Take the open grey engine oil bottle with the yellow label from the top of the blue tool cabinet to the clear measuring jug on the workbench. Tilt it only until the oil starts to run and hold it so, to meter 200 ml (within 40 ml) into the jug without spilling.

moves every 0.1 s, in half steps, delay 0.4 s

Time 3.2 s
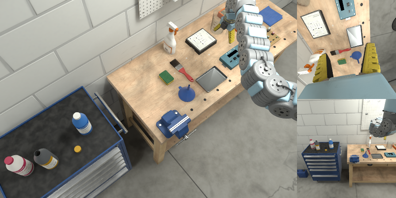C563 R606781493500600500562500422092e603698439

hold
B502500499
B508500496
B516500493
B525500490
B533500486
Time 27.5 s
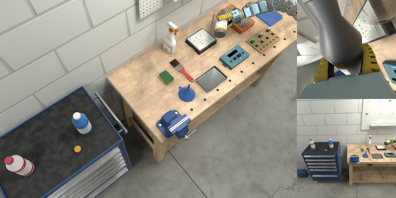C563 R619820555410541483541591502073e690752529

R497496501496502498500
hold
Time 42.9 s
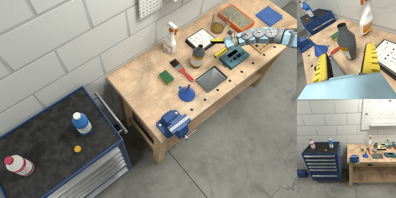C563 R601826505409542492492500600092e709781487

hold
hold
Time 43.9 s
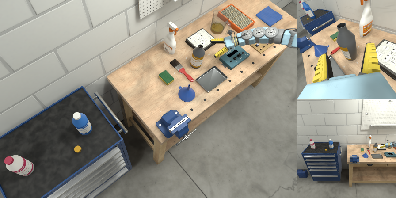C563 R601826505409542492492500600092e709781487

hold
hold
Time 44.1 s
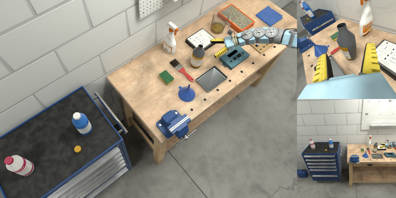C563 R601826505409542492492500600092e709781487

done
